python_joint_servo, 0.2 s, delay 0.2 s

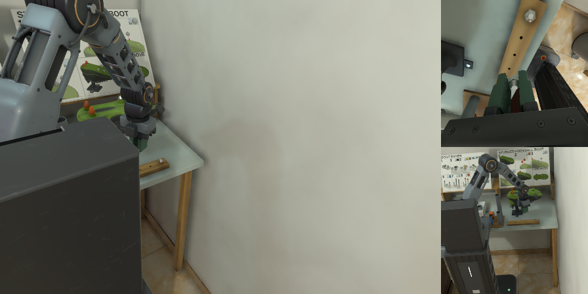R joints 59 31 114 -1 34 3, 271 -357 122, 0 -1 -100, -88 -48 1, 16. Torso joints 555. Base. Camera -442 12 689, 57 -60 -57, -65 -75 14
arm.servo_j([1.034, 0.548, 1.991, -0.014, 0.599, 0.052])
arm.gripper.move(0.016)
torso.move(0.555)
base.move(0.000, 0.000, 0.000)

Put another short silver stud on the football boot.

arm.servo_j([1.025, 0.362, 1.932, -0.007, 0.849, -0.187])
arm.gripper.move(0.006)
